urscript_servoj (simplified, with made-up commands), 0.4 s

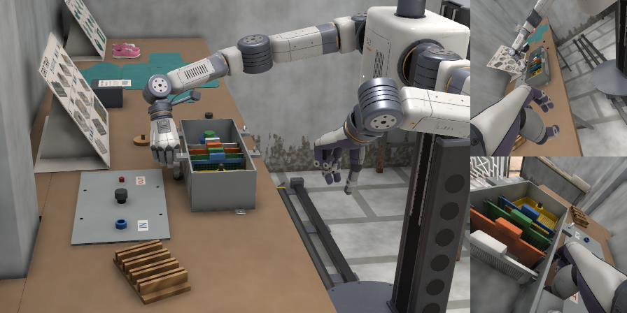R joints 79 5 -94 28 128 -72 -74, 660 -21 33, -13 0 -99, 1 100 0, 28, tips 15 17 124, 15 76 125, 6 43 74, -10 40 66, -22 40 59. L joints 91 97 -81 96 127 -89 -72, 381 481 219, 1 0 -100, -26 96 0, 35, tips 15 -22 125, 24 -71 125, 6 -72 126, -10 -40 66, -21 -39 59. Torso joints 655. Base. Camera 792 1525 752, -17 -90 -40, -98 18 3
right: servoj([1.3842, 0.0800, -1.6493, 0.4857, 2.2328, -1.2536, -1.2892])
right: rq_move(182)
right: set_thumb([0.015, 0.017, 0.124])
right: set_index([0.015, 0.076, 0.125])
right: set_middle([0.006, 0.043, 0.074])
right: set_ring([-0.010, 0.040, 0.066])
right: set_little([-0.022, 0.040, 0.059])
left: servoj([1.5885, 1.6853, -1.4129, 1.6836, 2.2079, -1.5471, -1.2576])
left: rq_move(163)
left: set_thumb([0.015, -0.022, 0.125])
left: set_index([0.024, -0.071, 0.125])
left: set_middle([0.006, -0.072, 0.126])
left: set_ring([-0.010, -0.040, 0.066])
left: set_little([-0.021, -0.039, 0.059])
set_torso([0.655])
set_base([0.000, 0.000, 0.0000])

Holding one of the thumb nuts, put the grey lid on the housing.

right: servoj([1.3584, 0.0942, -1.6481, 0.5155, 2.2218, -1.2218, -1.2904])
right: rq_move(181)
right: set_thumb([0.015, 0.018, 0.124])
right: set_index([0.016, 0.076, 0.125])
left: servoj([1.5890, 1.6857, -1.4121, 1.6834, 2.2084, -1.5484, -1.2570])
left: set_thumb([0.015, -0.021, 0.125])
left: set_index([0.024, -0.072, 0.126])
set_base([0.000, 0.000, -0.0001])
